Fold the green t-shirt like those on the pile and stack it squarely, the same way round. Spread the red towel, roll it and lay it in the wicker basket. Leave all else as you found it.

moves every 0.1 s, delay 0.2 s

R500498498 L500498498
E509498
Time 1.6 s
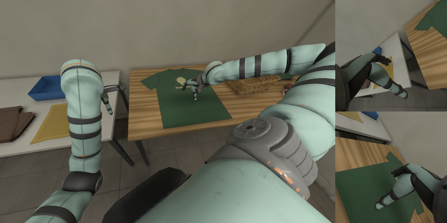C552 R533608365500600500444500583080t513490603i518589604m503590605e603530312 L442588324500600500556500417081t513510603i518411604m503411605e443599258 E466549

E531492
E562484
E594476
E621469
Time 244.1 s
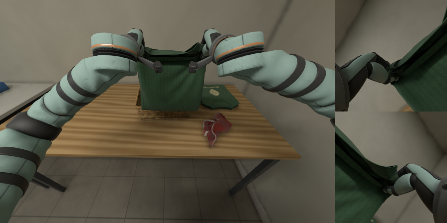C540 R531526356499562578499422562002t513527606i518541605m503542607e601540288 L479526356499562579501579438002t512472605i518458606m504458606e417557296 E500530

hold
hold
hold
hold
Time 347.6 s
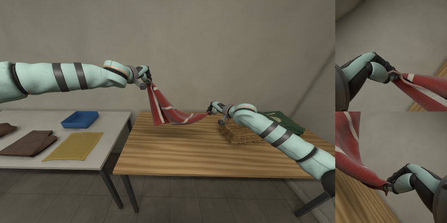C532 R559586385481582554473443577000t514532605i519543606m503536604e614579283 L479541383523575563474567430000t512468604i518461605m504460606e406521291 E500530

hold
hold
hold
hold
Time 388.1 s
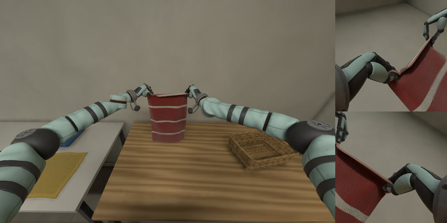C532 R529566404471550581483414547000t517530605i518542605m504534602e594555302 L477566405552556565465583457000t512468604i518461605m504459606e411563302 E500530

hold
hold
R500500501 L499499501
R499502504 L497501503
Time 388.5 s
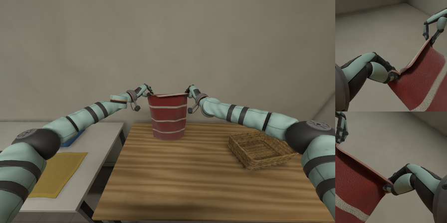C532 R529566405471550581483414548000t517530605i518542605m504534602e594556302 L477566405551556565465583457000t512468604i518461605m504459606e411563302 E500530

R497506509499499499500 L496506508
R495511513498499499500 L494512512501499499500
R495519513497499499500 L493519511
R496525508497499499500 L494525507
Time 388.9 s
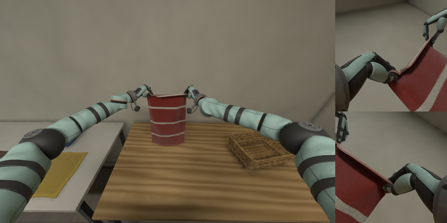C532 R528568408471551581482414548000t517530605i518542605m504534602e591557304 L476568409552555565465583457000t512468604i518461605m504459606e414564304 E500530

R498526498498500499500 L496526497500499500500
R499525488498500499500 L498525487499499501500
R500523480498500499500 L500522480
R501521477 L500521477499500501500
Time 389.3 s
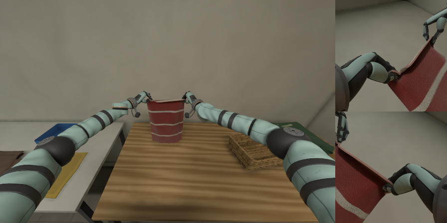C532 R526580410471555578481417552000t517530605i518542605m504534602e586564304 L474580410551555566466583457000t512468604i518461605m504459606e418572303 E500530

R501522477498500500500 L500521477499500501500
R501523478498500499500 L499522478498500501500
R501522478497500499500 L499522478498500502500
R501522478496500499500 L500522477498500502500
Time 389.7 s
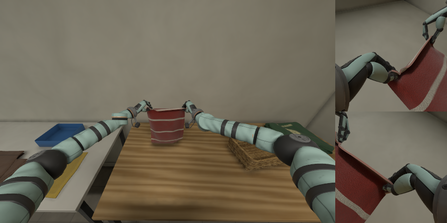C532 R526590402472557577480418554000t517530605i518542605m504534602e591568303 L474591402550557565465582455000t512468604i518461605m504459606e411581299 E500530

R501522477497500499500 L500521477497500502500
R501521477497500499500 L500520477497500502500
R501521477497500499500 L500520476498500502500
R501522476497500499500 L499520476498500502500
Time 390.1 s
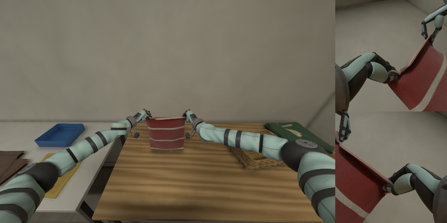C532 R526601392473561574479421557000t517530605i518542605m504534602e596571299 L474601392548561563463579452000t512467604i518461605m504459606e405588293 E500530

R501521476 L500520476498500502500
R501521477498500499500 L500521476498500502500
R501521477497500499500 L500521476
R501521476 L500520476498501501500
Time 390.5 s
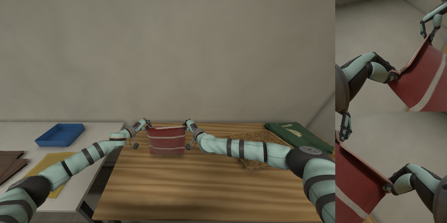C532 R526611383474564572478423560000t517530605i518542605m504534601e600575297 L474611383546564561461577449000t512467604i518461605m504459606e401595286 E500530

R501521476498500499500 L500520476498501502500
R501521476498500499500 L500520476498500502500
R501521476498499499500 L500520476
R501521477498499499500 L500520477499500501500
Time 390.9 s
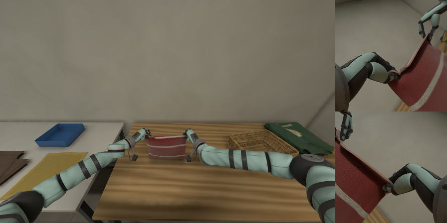C532 R526621373474567570477425562000t517530605i518542605m504534601e602579294 L474621373546567559459575447000t512467604i518461605m504459606e399602279 E500530

R501518479498500500500 L500518479499500501500
R501515482 L499515481499500501500
R501511486499500499500 L499510486499500501500
R501506491 L500505491499500501500
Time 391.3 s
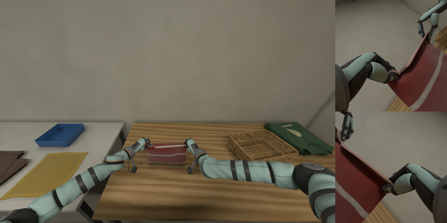C532 R526630364474569568476427564000t517530605i518542605m504534601e604584291 L474630364545568558459573446000t512467604i518461605m504459606e398609271 E500530

R501503496
R501500498 L500499498
hold
hold
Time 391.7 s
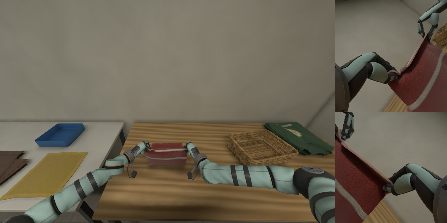C532 R526633361475569568476428565000t517530605i518542605m504534601e604587289 L474633361544569557458572445000t512467604i518461605m504459606e398611268 E500530

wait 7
R501498499 L499498499
R501498501 L499498500 B498500500
R501498503 L500498502 B496500500
R501498503 L500497503 B495500500
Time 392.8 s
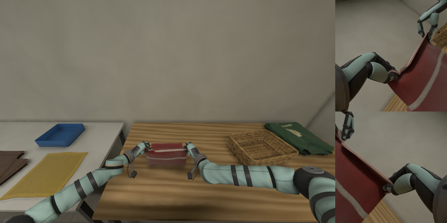C532 R526633361475569568475428565000t517530605i518542605m504534601e604587289 L474633361544569557458572445000t512467604i518461605m504459606e398611268 E500530

R501497505 L500497505 B494500500
R501498507 L500497507 B492500500
R501498509 L499498509 B490500500
R501498510 L500497510 B489500501
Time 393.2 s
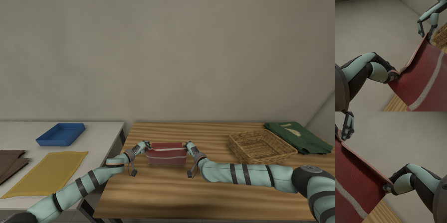C532 R526633364475569568475428565000t517530605i518542605m504534601e603587290 L474633363544569557458572445000t512467604i518461605m504459606e399611270 E500530

R501498510 L500497510 B488500501
R501498512 L499497512 B486500500
R501498513 L500497513 B486500500
R501498513 L500497513 B485500500
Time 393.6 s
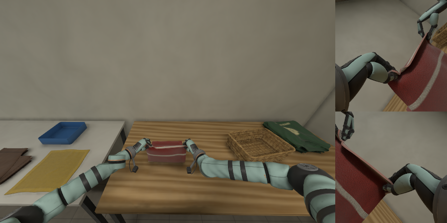C532 R526633368475569568475428565000t517530605i518542605m504534601e602587291 L474633368544569557458572445000t512467604i518461605m504459606e401609273 E500530

R501498515 L500497515 B484500500
R501498515 L500497515 B484500500
R501498514 L500497515 B484500501
R501498515 L500497515 B484500501
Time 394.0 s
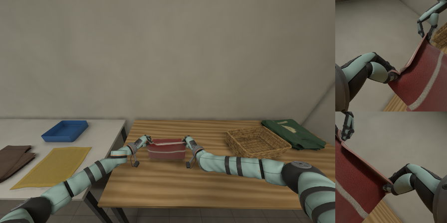C532 R527633375475569568475428565000t517530605i518542605m504534601e599586293 L475633375544569557458572445000t512467604i518461605m504459606e404607278 E500530

R501497515 L499498515 B484500500
R501497515 L499498515 B485499500
R502498514 L500497514 B485499501
R502499513 L500497514 B486500501
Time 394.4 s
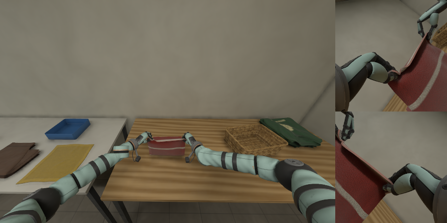C532 R526633382475569568475428565000t517530605i518542605m504534601e595587295 L475633382544569557458572445000t512467604i518461605m504459606e408605283 E500530

R502498512500501500500 L500497512 B487500500
R501498511 L499497511500500500500 B488500500
R500498511 L499498511 B488500500
R501497509 L500497509 B490500500
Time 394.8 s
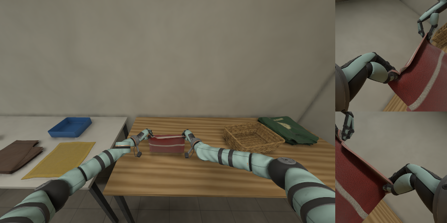C532 R527633388475569568476428565000t517530605i518542605m504534601e591587297 L475633388544569557458572445000t512467604i518461605m504459606e412602288 E500530

R501497507 L500497507 B492500500
R501498506 L500497506500500501500 B493500500
R501499505 L499498505 B494500500
R501499503 L499497503 B496500500
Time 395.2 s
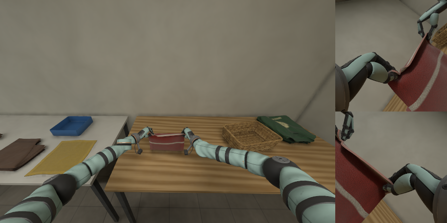C532 R527633393475569568476428565000t517530605i518542605m504534601e588588299 L475633393545569557458573445000t512467604i518461605m504459606e416600292 E500530

R501498500
hold
hold
R500498499 L500498499
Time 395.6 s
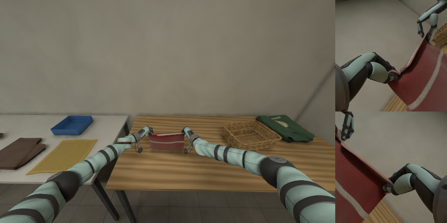C532 R527633395475569568476428565000t517530605i518542605m504534601e587588299 L475633395545569557457572446000t512467604i518461605m504459606e418599293 E500530

hold
hold
R501500496 L499499496
R501503493 L499502494
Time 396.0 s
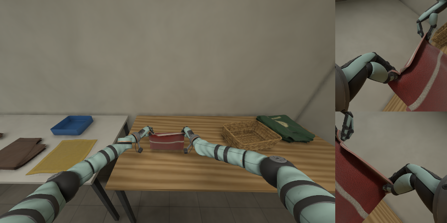C532 R527633394475569568476428565000t517530605i518542605m504534601e587588298 L475633394544569557457572445000t512467604i518461605m504459606e418599293 E500530

R501507489499500500500 L499506490
R500511486 L499510486499500501500
R500514483498500499500 L499513482498500502500
R500516480 L499515480
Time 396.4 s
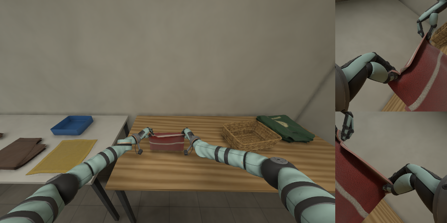C532 R527635392475570567476428565000t517530605i518542605m504534601e588589298 L475635392544569557458572445000t512467604i518461605m504459606e417601291 E500530

R501517480498500499500 L500516480499500501500
R501517480498500499500 L500516480498500501500
R501517480498500500500 L499516480498500502500
R501518480498500500500 L499516480498500502500
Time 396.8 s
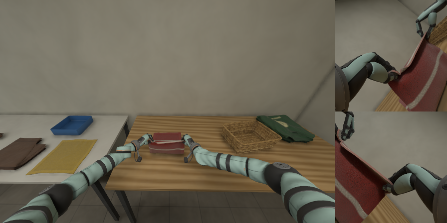C532 R527642385476572566475430567000t517530605i518542605m504534601e590592295 L475643385543571555456570444000t512467604i518461605m504459606e414607286 E500530

R501518479497500499500 L499517480498500502500
R501517479497500499500 L499516480
R500517480498500499500 L499516480498500502500
R501518480498500499500 L500516480
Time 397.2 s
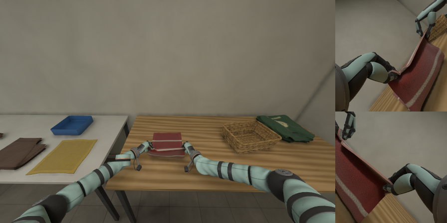C532 R527651376477574563475433570000t517530605i518542605m504534601e592596292 L475651376541574553455567442000t512467604i518461605m503459606e412611280 E500530

R501517480498500499500 L499517480498500502500
R501517479497500499500 L499516479498500502500
R501517480 L499516479498500502500
R501517480498500499500 L500516480498500501500
